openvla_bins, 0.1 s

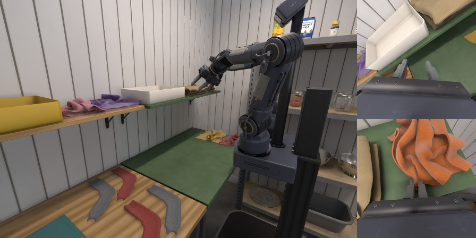R 266 -256 1494, -41 67 62, 73 -18 66, 8. L 105 -191 982, -63 50 60, 78 38 50, 49. Base. Camera 585, 1 -96 -27

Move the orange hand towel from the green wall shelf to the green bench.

127 122 127 130 128 130 10 128 128 128 128 128 128 114 128 128 128
